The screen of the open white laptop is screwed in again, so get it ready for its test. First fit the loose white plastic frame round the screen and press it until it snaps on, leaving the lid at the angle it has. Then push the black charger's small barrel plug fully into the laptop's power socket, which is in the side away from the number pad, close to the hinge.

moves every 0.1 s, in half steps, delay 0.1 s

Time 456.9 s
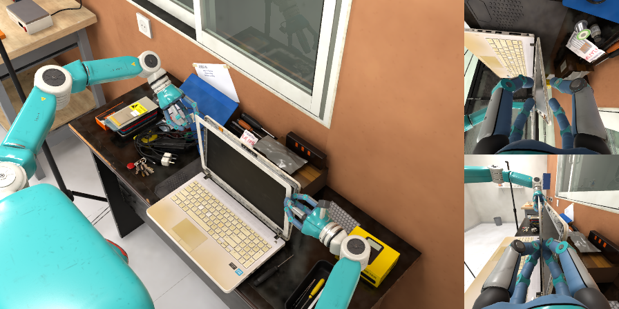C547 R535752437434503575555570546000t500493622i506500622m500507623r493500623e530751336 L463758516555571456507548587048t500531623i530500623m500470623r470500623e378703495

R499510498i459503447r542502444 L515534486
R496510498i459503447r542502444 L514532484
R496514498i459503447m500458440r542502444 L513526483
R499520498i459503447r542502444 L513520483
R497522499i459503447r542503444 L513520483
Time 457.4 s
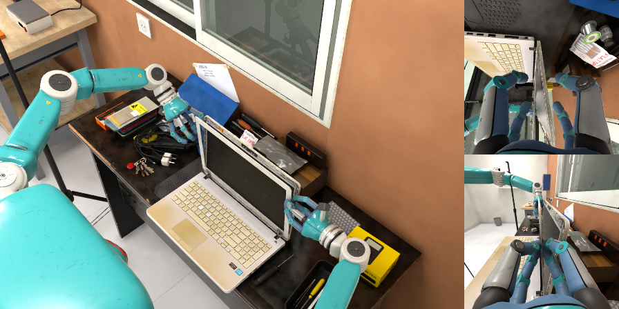C547 R535753436434501575555569547000t500493622i506500622m500507623r493500623e530752336 L466766512555571456507548587059t500537623i537500623m500464623r464500623e380707495

R497524502t500525480i459503448r542503445 L514520484
R497524502t500531470m500458446r542500447 L511518488
L509512492
hold
hold
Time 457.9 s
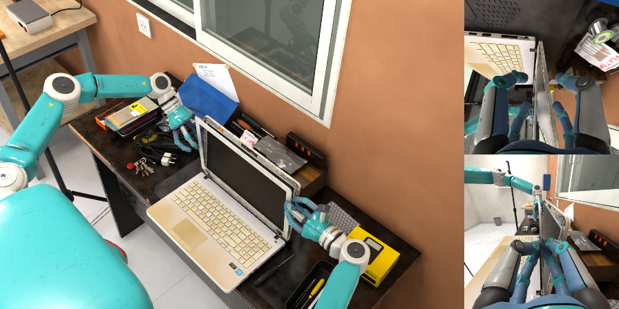C547 R535757436434502575555570546000t500493621i507500622m500507623r493500623e529753336 L469771509555571456507548587059t500537623i537500623m500464623r464500623e382709495

hold
hold
hold
Rt500525479i464500463m500463462r537500463
Rt500509494i485500490m500484490r516500490
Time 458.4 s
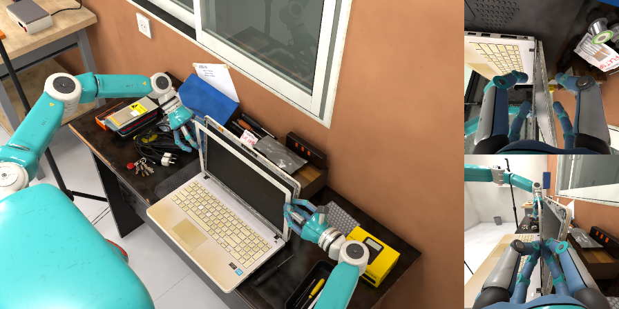C547 R535756436434503575555570546000t500493621i507500622m500507623r493500623e529753336 L469771509555571456507548587059t500537623i537500623m500464623r464500623e382709495

Rt500499500i501500500m500501500r499500500
Rt500498500i502500500m500502500r498500500
Rt500498500i503500500m500503500r497500500
Rt500497499i503500499m500504499r496500499
Rt500486500i514500499m500515499r486500499
Rt500475500i524500499m500524498r476500499
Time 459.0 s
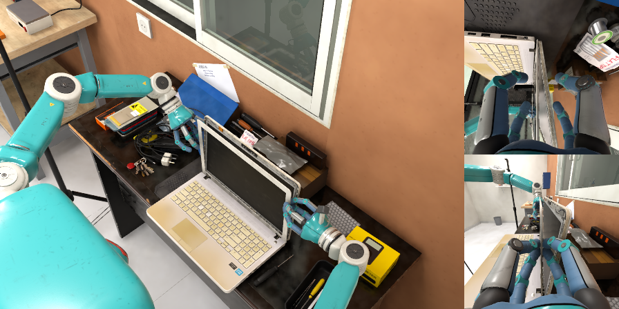C547 R535756436434503575555570546009t500489622i511500623m500511623r488500623e529753336 L469771509555571456507548587059t500537623i537500623m500464623r464500623e382709495

Rt500481501i520500500m500519500r482500500
Rt500492501i511500501m500517502r490500501
Rm500514503
R500498500m500514503
R501498494t500501500m500515503
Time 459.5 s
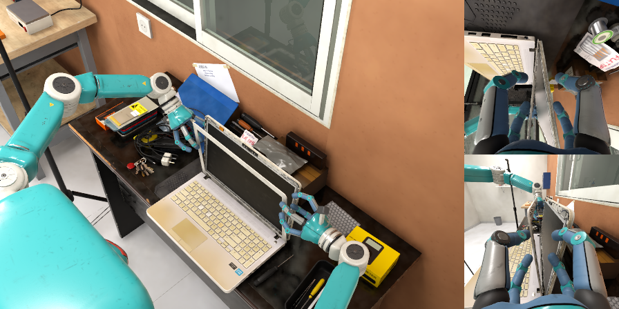C547 R535756436434502575555570546042t500469623i531500623m500525621r469500623e529753336 L469771509555571456507548587059t500537623i537500623m500464623r464500623e382709495

R505498490m500514503 L500498500
R509500485i499500500m500512502 L501498502
R515504479 L504498502
R521512477500502500500m500507501 L505498504
R520530490498504504500m500495500 L506498506
